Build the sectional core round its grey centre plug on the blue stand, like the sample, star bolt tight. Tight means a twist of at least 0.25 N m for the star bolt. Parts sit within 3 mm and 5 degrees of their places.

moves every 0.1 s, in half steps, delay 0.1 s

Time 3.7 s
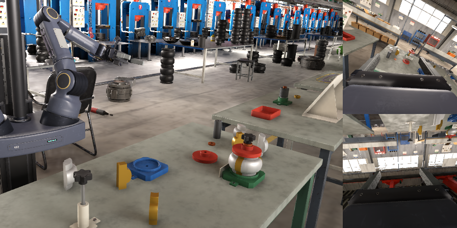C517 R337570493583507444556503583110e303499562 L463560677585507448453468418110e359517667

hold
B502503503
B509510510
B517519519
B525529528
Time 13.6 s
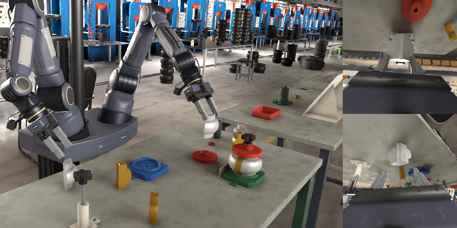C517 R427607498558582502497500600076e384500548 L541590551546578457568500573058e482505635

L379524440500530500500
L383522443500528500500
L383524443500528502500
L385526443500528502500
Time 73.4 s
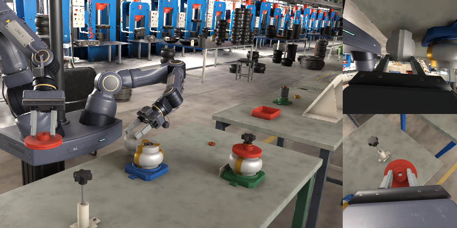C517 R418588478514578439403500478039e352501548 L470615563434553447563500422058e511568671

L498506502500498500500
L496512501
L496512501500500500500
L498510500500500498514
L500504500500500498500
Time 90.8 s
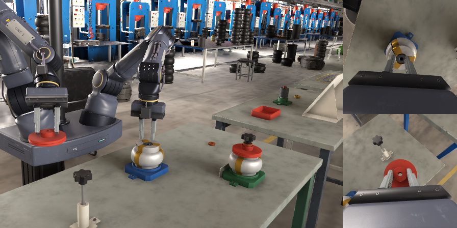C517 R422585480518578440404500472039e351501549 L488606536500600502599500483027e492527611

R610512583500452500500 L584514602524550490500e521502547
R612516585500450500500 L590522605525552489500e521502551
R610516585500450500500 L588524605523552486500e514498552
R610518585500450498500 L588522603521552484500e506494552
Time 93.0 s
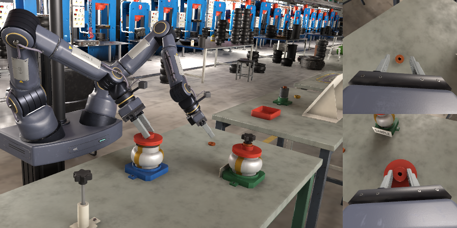C517 R490602532561578486478500402039e395518507 L553624605563578507511500401055e494523652

hold
hold
hold
R497500504502500498500 L504516503
R495506505 L510536502e529530499
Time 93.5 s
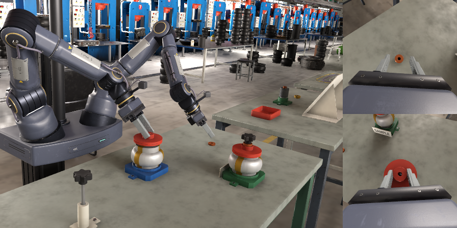C517 R490602532561578486478500402039e394518507 L553624605563578507511500401055e494523652

R495512503 L512544502
R498514502 L512538502
R498512502 L507528503
R496508501 L504516503
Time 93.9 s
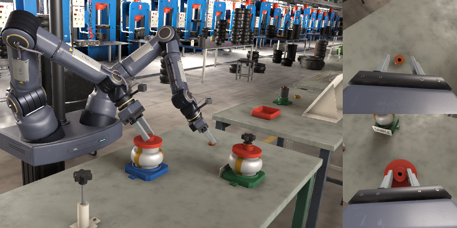C517 R490606532561578487478500402039e396519506 L556633606563578508511500401055e500530651

R496506501
L498500500
L498498500
R498498502500500500513 L498498500498500500463
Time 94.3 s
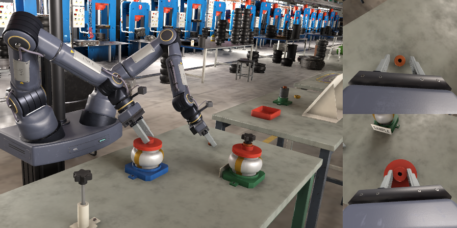C517 R489607532561578487478500402039e397519506 L556635606563578507511500401055e501531651

hold
L498498500500500500500
hold
hold
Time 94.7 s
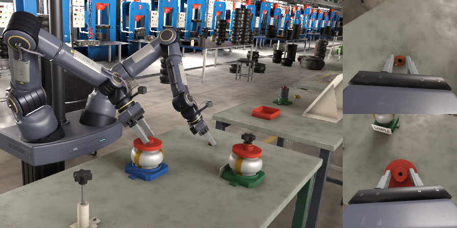C517 R489607533561578487478500402052e397519506 L556635605563578507511500401030e501531651

hold
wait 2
R493468493502500502500 L490468490500508500500
R488438479503498507508e455482503 L476440475500520500500
R472430446503498515500e434488491 L451424448500532498500
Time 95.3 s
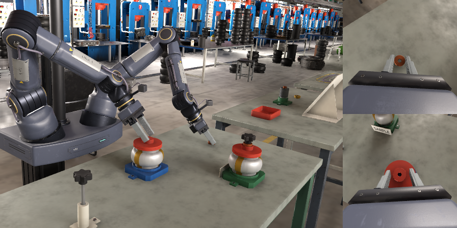C517 R489603531560579487478501402052e395518506 L555631604563578504507500400030e500530651

R458446410504496523500e430502480 L429432423500540500500
R452460389505496525500e438512476 L416440406500544500500
R449472386505496525500e450518474 L413446404500546500500
R449480386505496525500e465522473 L411454403500546500500
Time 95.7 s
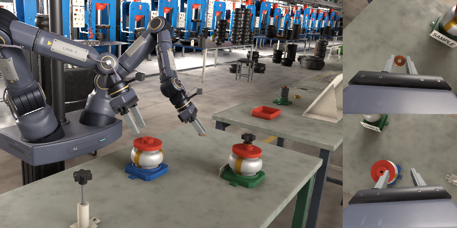C517 R480591509545589491480500402060e379519502 L538616585561577484474500403030e489518651

R447482384505496525500e477524473 L409456401500546500500
R446484381505496525500e489526471 L407458400500546500500
R447488384503496525500e501528472 L409460403498544500500
R449490384503496525500e514530472 L409464405498544502500
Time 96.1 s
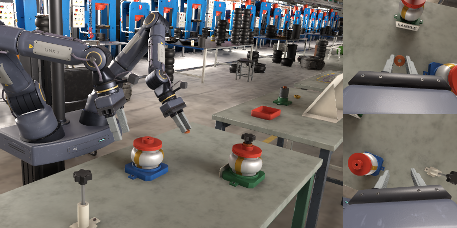C517 R470588487530595496483501402060e375522498 L521608566554577467447501415030e486515648

R448490382503496527500e524534472 L407466404500546502500
R446490379503496527500e532536472 L405464402500546500500
R449492384501496525500e542538474 L407466404500544500500
R455496397502496523500e545538478 L415472414498540500500
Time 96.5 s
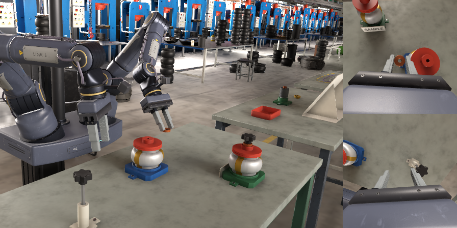C517 R458586459510599500486501401060e381531491 L500600543538578450420500440030e487515639

R460502413500498520500e547538481 L424482428498536500500
R476514446497498514500 L450500454500522500500
R490524476 L474516477500510502500
R499518496498500502500 L491514494
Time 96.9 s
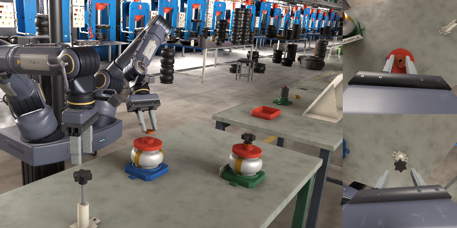C517 R453589446500600501487501401060e386537488 L489599532529578444411500455030e489517633

hold
hold
hold
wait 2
R501498504 L501500504
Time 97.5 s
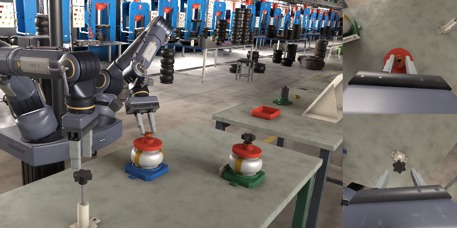C517 R453590446500600500487500401060e386537487 L488601531528578443411499455030e490518631

R501498506
hold
hold
hold
R500518502 L500504502500500498500
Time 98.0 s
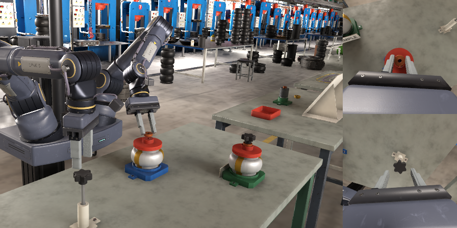C517 R453590446500600500487500401060e386537487 L489601531528578443411499455030e490519632

R500536502 L500510500
R498544502 L500512500
R498542502 L500510502
R498530502
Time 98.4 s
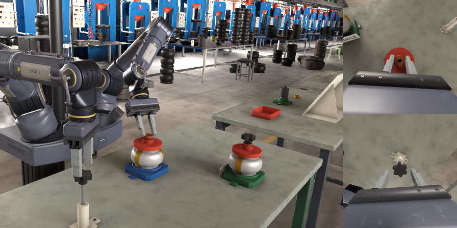C517 R453598446500600500487500401060e385539486 L489603531529578444411500455030e491519630

R500518502
hold
L498498502502500500500
R497498504500500500470 L498500502502500500513
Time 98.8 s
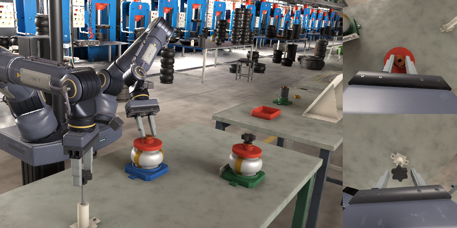C517 R453601446500600500487500401060e385540485 L489604531529577444411500455030e491519630

hold
hold
hold
L500498502
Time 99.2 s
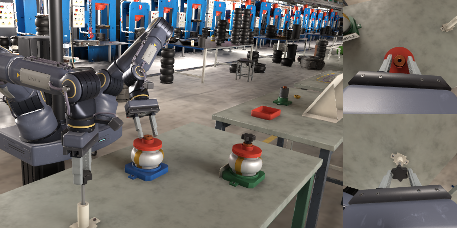C517 R453602446500600500487500401042e385540485 L489604531529578444411501455043e491519630

hold
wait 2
R500464502 L509474518500496500500
R500432502 L521452537500488500511
R501408504e514482513 L541446571500478500500e465466573
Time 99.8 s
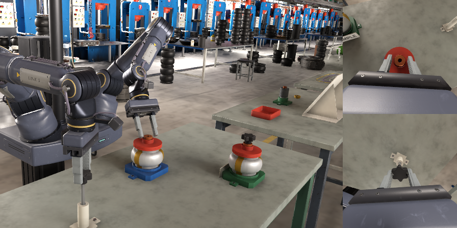C517 R453600446500600500487500401042e385539486 L489602532529578445411501454043e490519631

R501408506500496500500 L560460601500470500500e454466589
R502416511500474500500 L569470615502466502500
R504426519500450500500 L571474618502466502500
R512434533498438500500 L572474620502464502500
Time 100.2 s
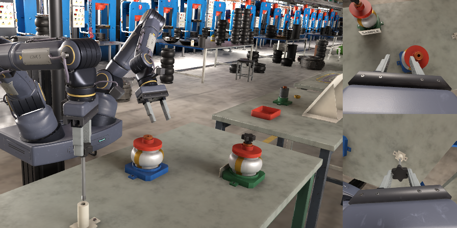C517 R453581447500600501495501400042e388535489 L500593551539578452422500438054e479511649

R517446546498434500500 L568478619502466500500
R522458555500434500500 L564484610502468500500
R523466561500434500500 L557490597502472500500
R526472564500434500500e507492507 L541496571502480502500
